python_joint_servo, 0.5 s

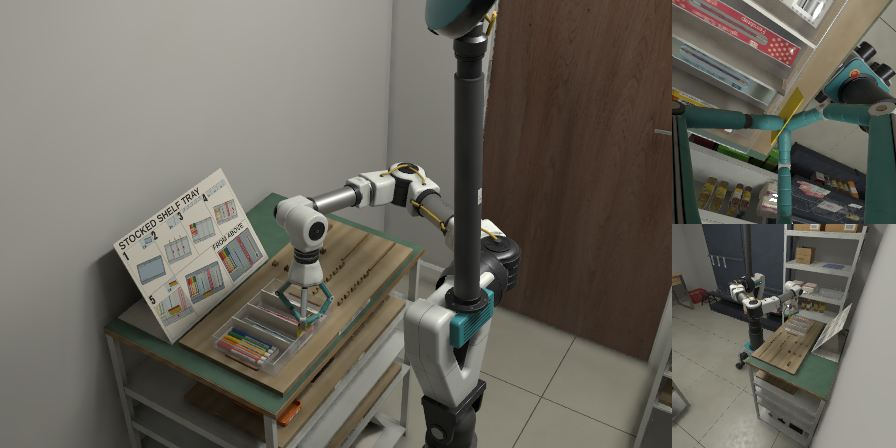R joints 94 27 -82 107 -84 89 72, 415 51 79, -8 17 -98, -99 -14 5, 1, tips 0 -7 167, 5 4 167, -6 4 167. Torso joints 284. Base. Camera -609 1147 1491, 52 -62 -59, -77 -64 0
arm.servo_j([1.633, 0.469, -1.436, 1.863, -1.458, 1.545, 1.260])
arm.gripper.move(0.001)
arm.move_thumb(0.000, -0.007, 0.167)
arm.move_index(0.005, 0.004, 0.167)
arm.move_middle(-0.006, 0.004, 0.167)
torso.move(0.284)
base.move(0.000, 0.000, 0.000)

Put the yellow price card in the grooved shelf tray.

arm.servo_j([1.614, 0.467, -1.449, 1.847, -1.472, 1.537, 1.235])
arm.gripper.move(0.000)
arm.move_thumb(0.000, -0.005, 0.166)
arm.move_index(0.001, 0.002, 0.165)
arm.move_middle(-0.002, 0.002, 0.165)
